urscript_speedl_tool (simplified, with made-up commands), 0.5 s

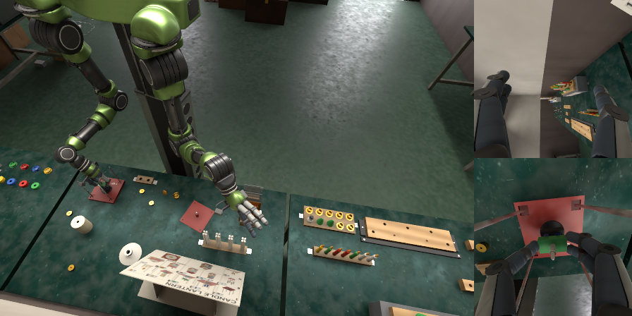R -657 1093 610, -2 100 0, -99 -2 17, 40, tips 0 -29 146, 12 28 146, -12 28 146. L 85 766 268, 59 14 -79, -8 99 12, 126, tips 0 75 145, 12 -74 147, -12 -74 147. Base. Camera 1176, 2 81 58, 100 -3 0

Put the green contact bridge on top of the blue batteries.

right: speedl(in_tool([0.000, 0.000, 0.000, 0.00, 0.00, 0.00]), a=5)
right: rq_move(158)
right: set_thumb([0.000, -0.025, 0.004])
right: set_index([0.000, 0.021, 0.002])
right: set_middle([0.000, 0.020, 0.002])
left: speedl(in_tool([0.000, 0.000, 0.000, 0.00, 0.00, 0.00]), a=5)
left: rq_move(0)
left: set_thumb([0.000, 0.000, 0.000])
left: set_index([0.000, 0.000, 0.000])
left: set_middle([0.000, 0.000, 0.000])
set_base([0.000, 0.000, 0.000])
